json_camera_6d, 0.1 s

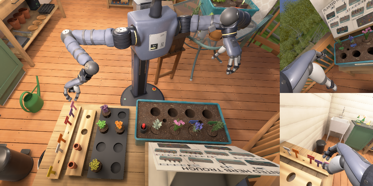R -385 33 823, -15 87 47, -99 -11 -11, 14, tips 15 33 124, 24 61 126, 6 61 126, -10 40 66, -21 39 59. L 421 -148 743, -4 57 82, -41 -76 51, 96, tips 15 12 123, 21 -106 124, 4 -106 125, -13 -107 122, -28 -104 102. Base. Camera 1699, 4 -57 -82
{"right": {"position": [-0.385, 0.033, 0.823], "rotation": [0.039, 0.479, -0.877, -0.988, -0.114, -0.106], "gripper": 0.014, "thumb": [0.015, 0.033, 0.124], "index": [0.024, 0.061, 0.126], "middle": [0.006, 0.061, 0.126], "ring": [-0.010, 0.040, 0.066], "little": [-0.021, 0.039, 0.059]}, "left": {"position": [0.421, -0.148, 0.743], "rotation": [-0.912, 0.314, -0.262, -0.407, -0.757, 0.511], "gripper": 0.096, "thumb": [0.015, 0.012, 0.123], "index": [0.021, -0.106, 0.124], "middle": [0.004, -0.106, 0.125], "ring": [-0.013, -0.107, 0.122], "little": [-0.028, -0.104, 0.102]}, "base": [0.000, 0.000, 0.000]}

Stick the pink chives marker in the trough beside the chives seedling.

{"right": {"position": [-0.414, 0.025, 0.854], "rotation": [-0.012, 0.487, -0.873, -0.986, -0.152, -0.072], "gripper": 0.014, "thumb": [0.015, 0.033, 0.124], "index": [0.024, 0.062, 0.126], "middle": [0.006, 0.061, 0.125], "ring": [-0.010, 0.040, 0.065], "little": [-0.021, 0.040, 0.058]}, "left": {"position": [0.421, -0.147, 0.743], "rotation": [-0.912, 0.314, -0.262, -0.408, -0.757, 0.511], "gripper": 0.096, "thumb": [0.015, 0.012, 0.123], "index": [0.021, -0.106, 0.124], "middle": [0.004, -0.106, 0.125], "ring": [-0.013, -0.107, 0.122], "little": [-0.028, -0.104, 0.102]}, "base": [0.000, 0.000, 0.000]}
